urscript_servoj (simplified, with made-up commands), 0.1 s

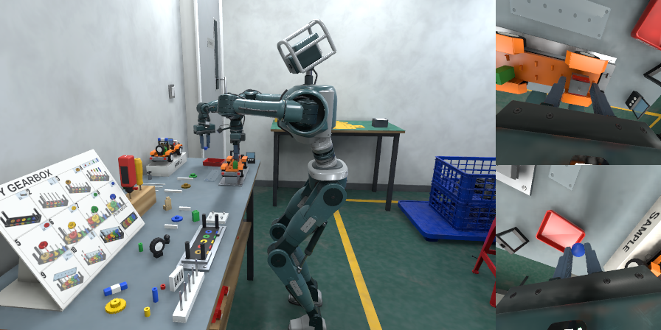R joints 94 28 -102 70 -84 82 92, 570 -178 911, 0 0 -100, 78 63 0, 23. L joints 96 3 -104 95 -85 76 91, 375 -62 893, -1 1 -100, 1 -100 -1, 47. Torso joints 373. Base. Camera 119 1523 1298, 12 -95 -27, -99 -12 -1
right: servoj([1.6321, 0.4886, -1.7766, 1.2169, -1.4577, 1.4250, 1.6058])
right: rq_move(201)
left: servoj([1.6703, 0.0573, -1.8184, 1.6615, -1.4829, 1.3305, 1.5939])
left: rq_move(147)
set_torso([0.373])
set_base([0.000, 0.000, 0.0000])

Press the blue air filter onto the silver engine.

right: servoj([1.6306, 0.4875, -1.7772, 1.2157, -1.4585, 1.4236, 1.6058])
right: rq_move(254)
left: servoj([1.7418, 0.0856, -1.7624, 1.6778, -1.4090, 1.3874, 1.5822])
left: rq_move(200)
set_base([0.000, 0.000, -0.0001])
